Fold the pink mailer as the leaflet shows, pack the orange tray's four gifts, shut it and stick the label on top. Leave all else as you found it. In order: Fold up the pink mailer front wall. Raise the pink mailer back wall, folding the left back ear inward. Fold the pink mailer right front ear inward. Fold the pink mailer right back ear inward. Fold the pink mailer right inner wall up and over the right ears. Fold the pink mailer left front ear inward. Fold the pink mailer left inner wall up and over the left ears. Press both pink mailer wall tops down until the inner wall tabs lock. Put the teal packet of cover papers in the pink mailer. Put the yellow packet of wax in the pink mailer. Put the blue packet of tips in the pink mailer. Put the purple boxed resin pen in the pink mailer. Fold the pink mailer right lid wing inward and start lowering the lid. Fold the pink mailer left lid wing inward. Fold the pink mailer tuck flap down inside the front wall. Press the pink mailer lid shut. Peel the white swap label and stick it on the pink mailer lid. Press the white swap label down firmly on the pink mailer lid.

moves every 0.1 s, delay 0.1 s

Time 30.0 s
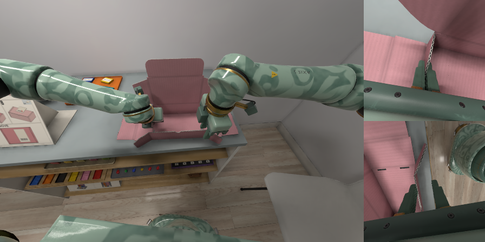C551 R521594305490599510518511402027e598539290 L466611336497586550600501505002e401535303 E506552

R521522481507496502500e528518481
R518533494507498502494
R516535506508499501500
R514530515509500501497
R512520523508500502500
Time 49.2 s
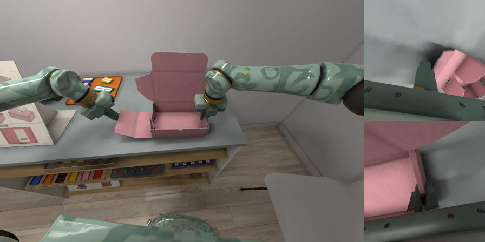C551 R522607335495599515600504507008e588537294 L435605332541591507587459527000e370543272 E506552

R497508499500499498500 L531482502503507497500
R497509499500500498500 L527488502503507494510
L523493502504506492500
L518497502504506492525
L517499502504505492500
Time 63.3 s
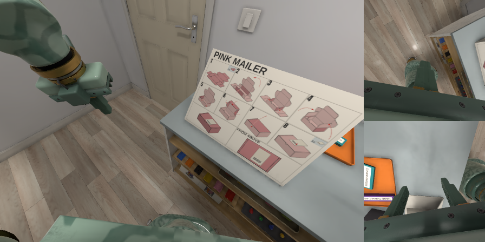C551 R625573265500600500459500409067e632543197 L446567309502598517598495517000e377517276 E506552

R500500500
R501505500e498486494 L500505500e500512504
R500513500499500500500e494472489 L500514501e499527510
R499520501e489467490 L499521501499500500500e499535512
R499522501e485467492 L499523501e499536512
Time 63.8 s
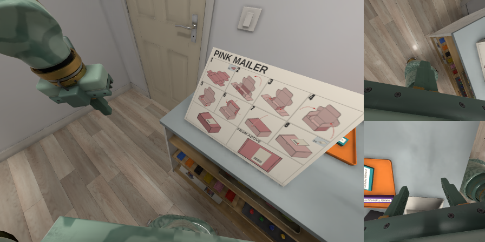C551 R625574263500600499459499409067e630531192 L446568308502599517598495517000e376523278 E506552

R499519500e482467496 L500520499e499533510
R499513498501499500500e479468498 L500512498501500500500e499527509
Re480469500 L500504498e500517506
hold
R500499499
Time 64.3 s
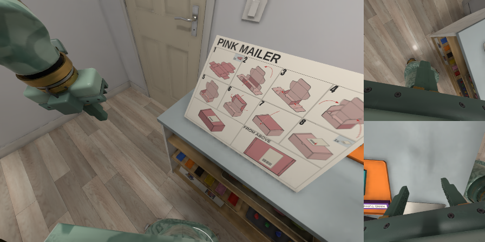C551 R624572258500600500459500409067e621506187 L446566303502598517598495517000e376526277 E506552

hold
hold
E499499
E485496
E461489
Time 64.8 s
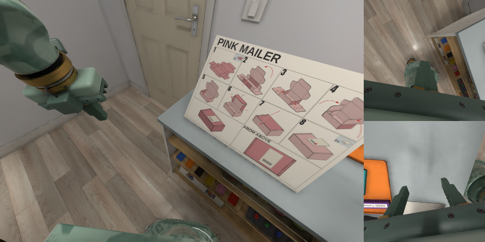C551 R624573259500600500459500409067e621507187 L445567303502598517598495517000e375526277 E505552

E429481
E398473
E372466
E355461
E347459
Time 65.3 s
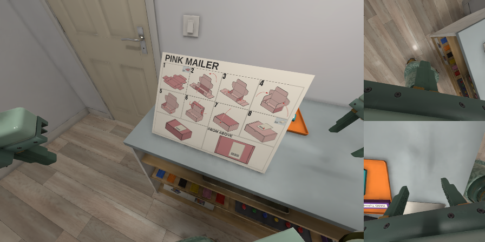C544 R597575313500600500506500400067e627509248 L418569269494598516579495561000e368528214 E478544

E349460
E362464
E384469
E413477
E448486
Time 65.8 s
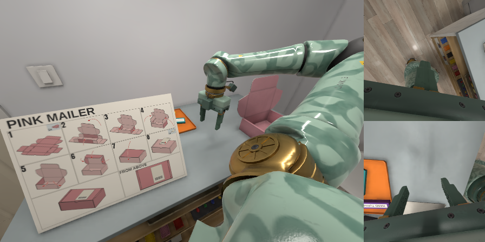C533 R519579356500600500570500428067e585513326 L412573206485598508521495598000e410532131 E438533

hold
hold
hold
hold
hold
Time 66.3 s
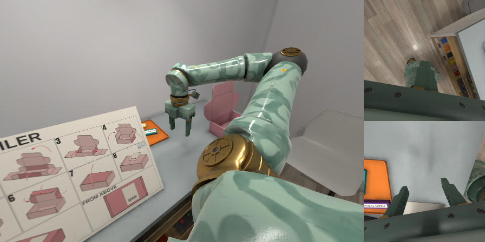C530 R496580357500600500581500442067e565514340 L417574190484598505503495600000e429533117 E427531

hold
R485505512500506500500
R469511524500511500500
R463515528500513500500
R463514528500513501500
R463513528501513501500
